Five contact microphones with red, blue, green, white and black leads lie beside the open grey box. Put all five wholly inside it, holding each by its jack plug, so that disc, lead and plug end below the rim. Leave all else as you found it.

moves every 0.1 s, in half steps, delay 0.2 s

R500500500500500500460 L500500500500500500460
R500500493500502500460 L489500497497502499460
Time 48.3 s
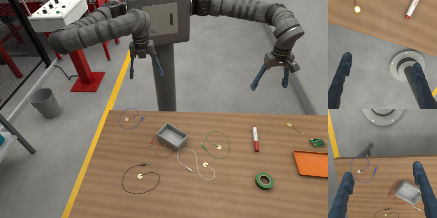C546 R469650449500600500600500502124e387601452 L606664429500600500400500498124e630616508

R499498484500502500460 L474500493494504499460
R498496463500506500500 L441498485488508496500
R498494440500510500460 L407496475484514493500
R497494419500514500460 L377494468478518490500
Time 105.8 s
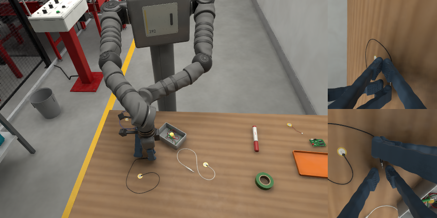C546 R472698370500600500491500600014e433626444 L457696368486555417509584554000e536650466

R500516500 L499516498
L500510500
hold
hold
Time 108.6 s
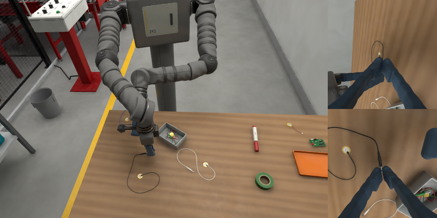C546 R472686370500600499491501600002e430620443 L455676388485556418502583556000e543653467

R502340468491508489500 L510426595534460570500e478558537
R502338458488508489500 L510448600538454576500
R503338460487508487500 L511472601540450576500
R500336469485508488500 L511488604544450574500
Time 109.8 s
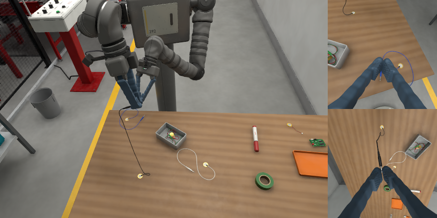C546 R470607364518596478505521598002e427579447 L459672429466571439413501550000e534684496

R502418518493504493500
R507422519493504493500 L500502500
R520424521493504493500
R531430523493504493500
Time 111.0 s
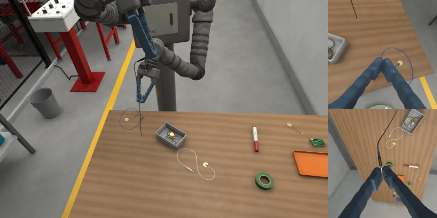C546 R489580380526591469512529595001e427569452 L459674429466572439413500549000e534685497

R575502552
R565500547
R552500538
R540500530
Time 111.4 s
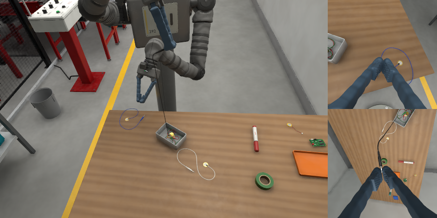C546 R501581389526591469512529595001e431570452 L459674429466572439413500549000e534685497

R526500519
R516500511
hold
hold
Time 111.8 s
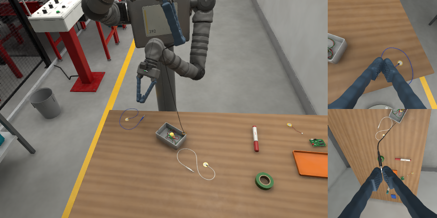C546 R507581393526591469512529595001e433569452 L459674429466572439413500549000e534685497

hold
hold
hold
R500500500
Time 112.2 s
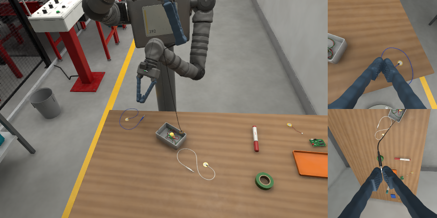C546 R507580394526591469512529595001e433569452 L459674429466572439413500549000e534685497

hold
hold
hold
hold
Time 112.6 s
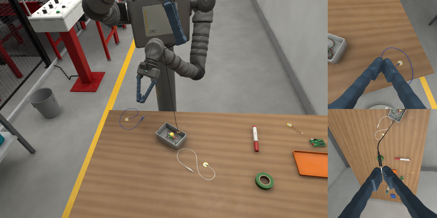C546 R507580394526591469512529595001e433569452 L459674429466572439413500549000e534685497

hold
hold
hold
hold
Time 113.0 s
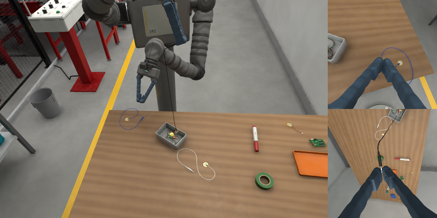C546 R507580394526591469512529595001e433569452 L459674429466572439413500549000e534685497

hold
hold
hold
hold
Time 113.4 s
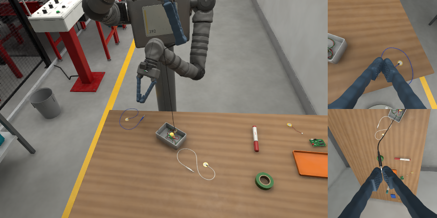C546 R507580394526591469512529595001e433569452 L459674429466572439413500549000e534685497

hold
hold
hold
hold
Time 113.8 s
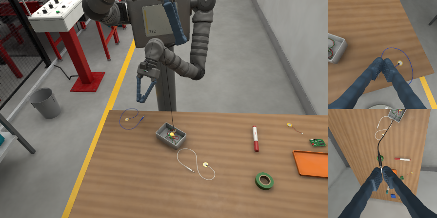C546 R507580394526591469512529595001e433569452 L459674429466572439413500549000e534685497

hold
hold
hold
hold
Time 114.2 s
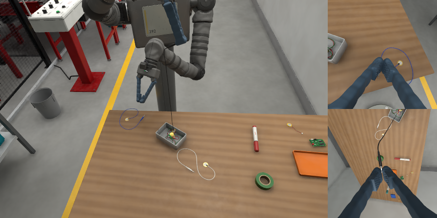C546 R507580394526591469512529595001e433569452 L459674429466572439413500549000e534685497

hold
hold
hold
hold
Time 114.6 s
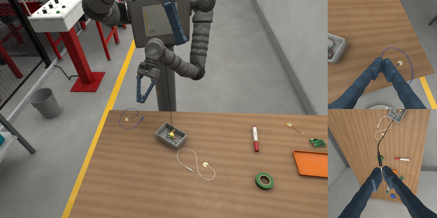C546 R507580394526591469512529595001e433569452 L459674429466572439413500549000e534685497

hold
hold
hold
hold
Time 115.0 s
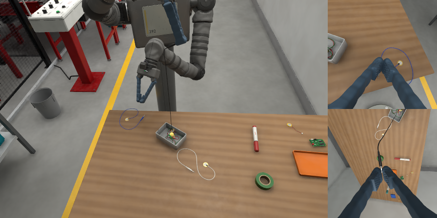C546 R507580394526591469512529595001e433569452 L459674429466572439413500549000e534685497

hold
hold
hold
hold
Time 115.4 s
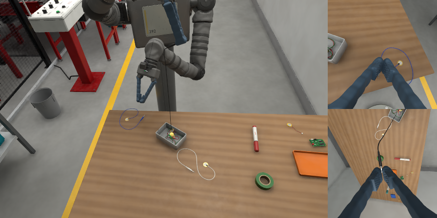C546 R507580394526591469512529595001e433569452 L459674429466572439413500549000e534685497

hold
hold
R498510497
R496522493
R495538489501502502500
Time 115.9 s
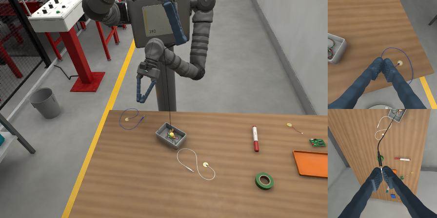C546 R507580394526591469512529595001e433569452 L459674429466572439413500549000e534685497

R492548484504502502500
R481554462505504504500
R475560438507504503500
R511560427
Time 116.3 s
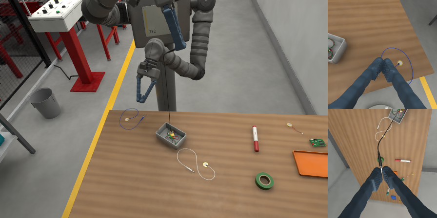C546 R506586392525592470513528595001e432573450 L459674429466572439413500549000e534685497

R566558433506504501500
R605558468504504502500
R611560511503504505500
R576560554502504503500
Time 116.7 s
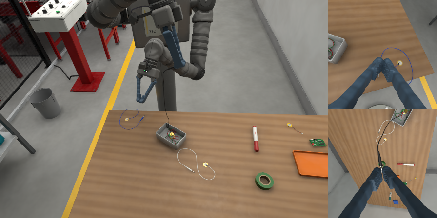C546 R510596381524593474514523596001e446576451 L459674429467572439413500549000e534685497

R531556584502504503500
R488554602504502502500
R437556610507502503500
R397562607511502503500
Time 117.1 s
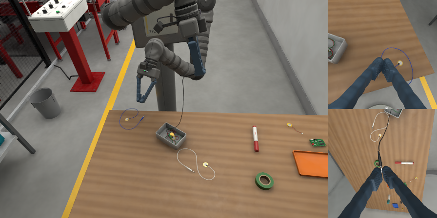C546 R521606389521594473516524596001e443582448 L459674429466572439413500549000e534685497

R371566576511504503500
R366568534511504503500
R390568479510504505500
R426566431510504505500 L500500500
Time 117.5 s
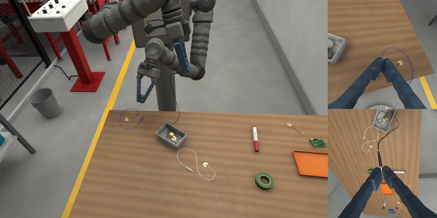C546 R506615404520595476518521596001e419592444 L459674429466572439413500549000e534685497

R483566393509504506500
R535566375506504506500
R582566383503504505500
R613562401502504503500
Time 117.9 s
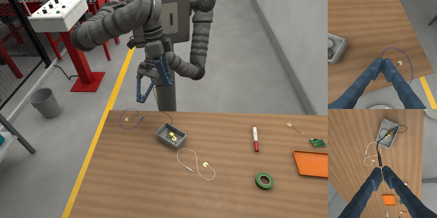C546 R495626393517597482519515597002e420596444 L459674429466572439413500549000e534685497

R624560446501504502500
R624560491499504503500
R593558543500506504500
R554556582502504503500
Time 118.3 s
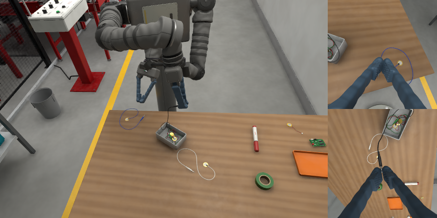C546 R512637379515598485521512597002e448596446 L459674429467572439413500548000e534685497

R494552607504504502500
R441554617507504503500
R397554599509504504500
R374554569509504504500
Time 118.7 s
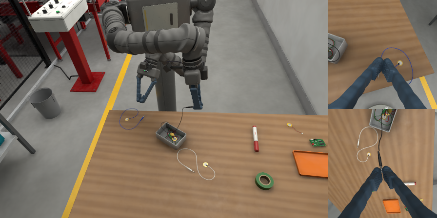C546 R520646391512598484523513596002e440604443 L459674429466572439413500549000e534685497

R381554517512504504500
R405554469
R461554423510504505500
R514552394506504506500
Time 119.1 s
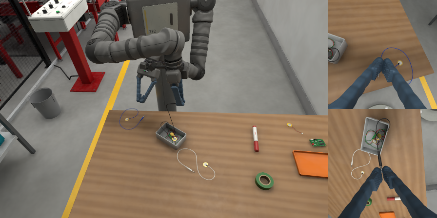C546 R501654401510599487525510596002e420611443 L459674430466572439413500549000e534685497

R558546400503504505500
R580540417500504504500
R589534438
R592538466498502501500
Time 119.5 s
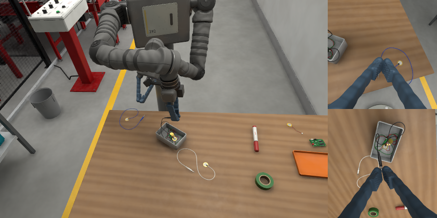C546 R503663386507600493527505596002e438611443 L459674429467572439413500548000e534685497

R589542499
R555548539499502503500
R511550571503506505500
R455552587506506506500
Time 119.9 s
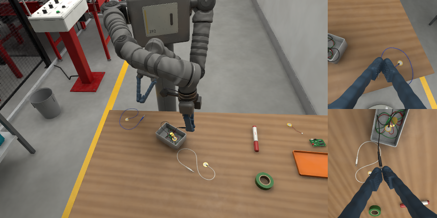C546 R517669381506600494528505596002e457612447 L459674429467572439413500548000e534685497

R410554589509506504500
R399560558509504504500
R409568512509504504500
R434576477510504505500
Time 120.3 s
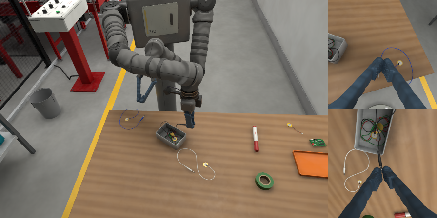C546 R511678394503600494531504595002e436621443 L459674430466572439413500549000e534685497

R453582466508504505500
R470578474505504504500
R483568484
R493548493
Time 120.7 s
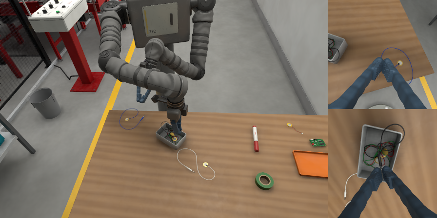C546 R500690392501600500533500594002e434626444 L459674429466572439413500549000e534685497

hold
hold
hold
hold
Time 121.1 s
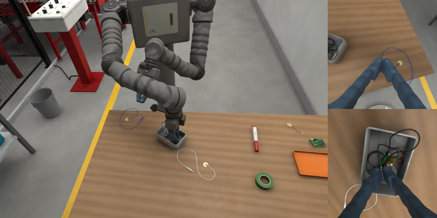C546 R498698390500600500534500594002e435629445 L459674429466572439413500549000e534685497

R500498500500500500510
R500498500500500500508
R502496499
R500494500
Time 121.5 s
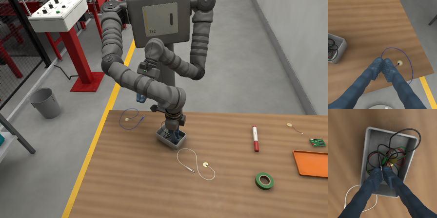C546 R498698390500600500534500594002e435629445 L459674429466572439413500549000e534685497

R500486500
R500480500 Le506498494
R500482500 Le526486474
Le551470449
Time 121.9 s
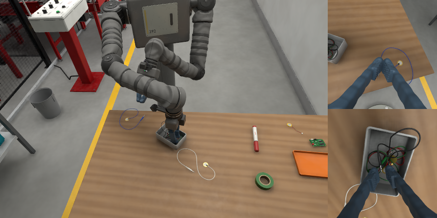C546 R498696390500600500534500594014e434628444 L459674429466572439413500549000e534685497

Le568454432
Le574442426
L500500500e571434425
Le568426427
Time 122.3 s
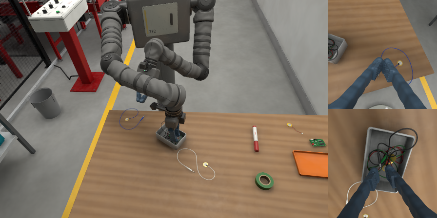C546 R498695390500600500534500594014e434627444 L459674430467572439412501548000e543679488

Le564418429
Le559412432
Le554406436
R500486500 L505498497506498501500e543416447
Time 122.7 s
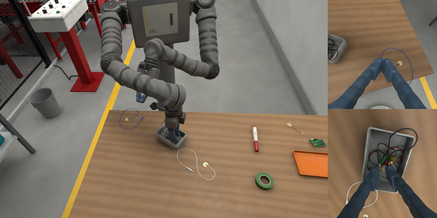C546 R498695390500600500534500594014e434627444 L459674430467572439412501548000e551670479

R500460500 L511494495510496501500e524438464
R500430500 L521486489520488502500e510456475
R500406500 L534480483531480500500
R492392503 L545478474539470499500
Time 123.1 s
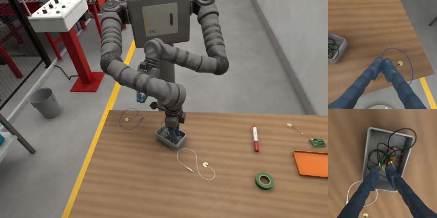C546 R498691390500600500534500594014e434625444 L460673429467573440412499547000e559655469

R480382505 L551480473544464499500
R460378511 L555484471546460498500
R438374517 L556488472545458496500
R412386524 L556492472545458493500
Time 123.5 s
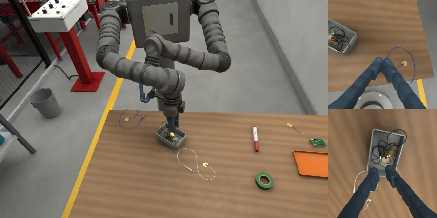C546 R496674391500600500534500594014e430614442 L467670425476585452405491531000e559646465

R385410531 L556496472543456490500
R363446538 L557504471542454488500
R351478541 L557520471538454486500
R363516541 L552538474534460486500
